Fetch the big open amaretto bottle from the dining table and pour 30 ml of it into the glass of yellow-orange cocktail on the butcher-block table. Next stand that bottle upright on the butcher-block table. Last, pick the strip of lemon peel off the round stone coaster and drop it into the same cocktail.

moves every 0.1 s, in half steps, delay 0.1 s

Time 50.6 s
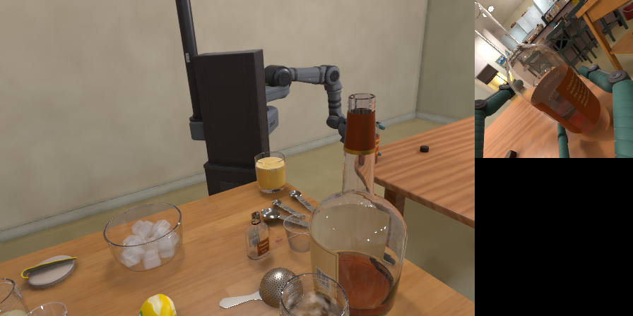C523 R633629571528511404404500472128e600564636

hold
R500500500500500500460
R500500500500500500460
R500500500500500500460
R500500500500500500460
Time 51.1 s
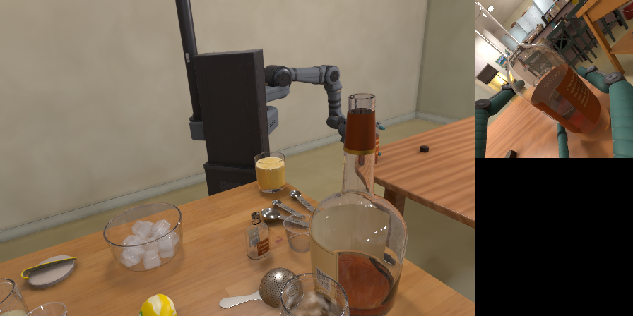C523 R633629571528511404404500472120e600564636

R498500499500502500460
R498500499500502500490
R499502498500500500490
R500502500500500500490
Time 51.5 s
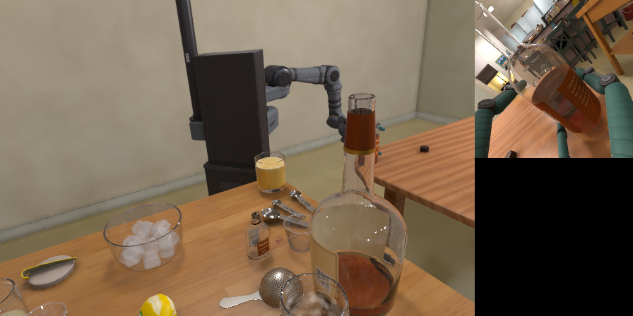C523 R633629571527510404404500473116e600564636

R500498500
R500484500
R499466498
R498444501
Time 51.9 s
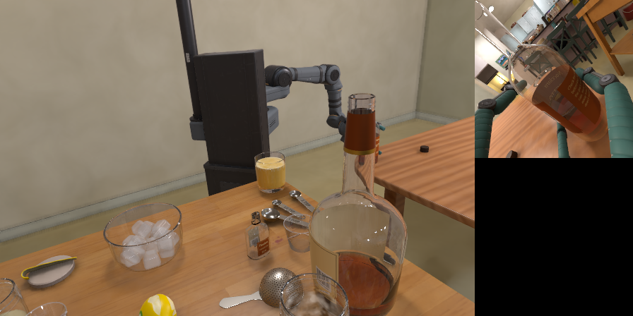C523 R634627571528511404404500472115e601563636

R498428501500500500500
R506418505500498500500
R510412505498496501500
R517406509498492501500
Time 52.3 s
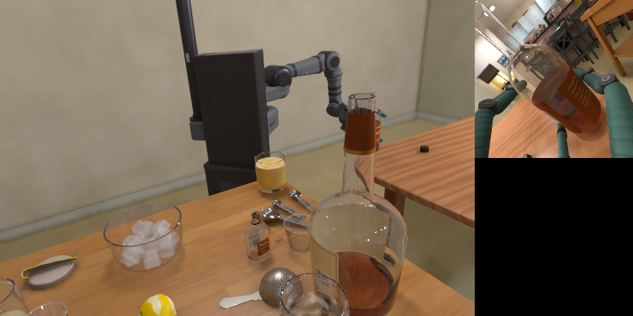C523 R635612571529512405404500471115e600548636

R522402512498490499500
R525400513498490499500
R525400513498488499500
R525398513498488499500
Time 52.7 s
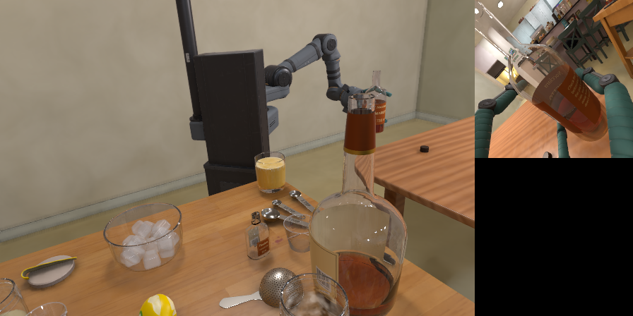C523 R640591574537511408407500463115e596529635

R525398513498488501500
R525398513500490500500
R523402514499490498500
R523408514498488499500
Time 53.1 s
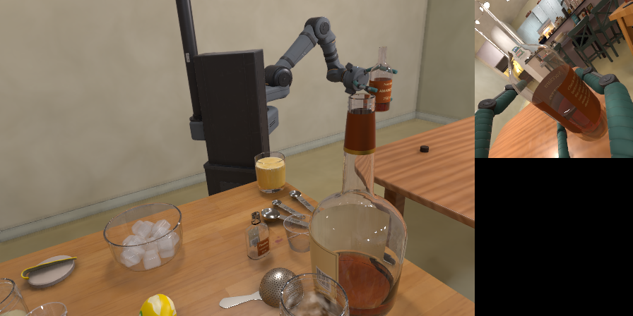C523 R646570577544512411411500455115e587511630

R520418511498490499500
R515436508499492498500
R510456505
R505478503
